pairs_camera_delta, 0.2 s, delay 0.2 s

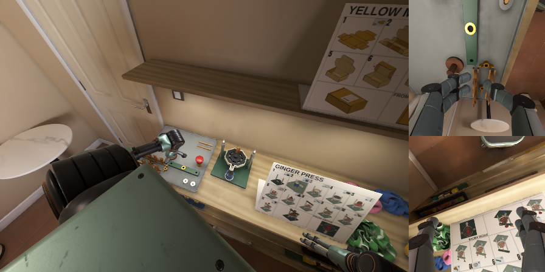R 447 435 509, 17 51 85, -75 -49 44, 126, tips 0 -75 146, 12 74 147, -12 74 147. L -204 129 826, -30 49 82, -39 72 -58, 20, tips 0 19 145, 12 -18 146, -12 -18 146. Base. Head 41 48. Camera 1705, 0 -67 -74

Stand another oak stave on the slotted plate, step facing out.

R: position x=+0 y=+0 z=+0 | L: position x=-101 y=+5 z=+11 rotation rx=+3.1 ry=-6.1 rz=+4.7 grip=+1 thumb thumb_x=+0 thumb_y=+0 thumb_z=+0 index index_x=+0 index_y=+0 index_z=+0 middle middle_x=+0 middle_y=+0 middle_z=+0 | base forward=+0 left=+0 turn_left=+0.0 | head pan=-0.1 tilt=+0.0
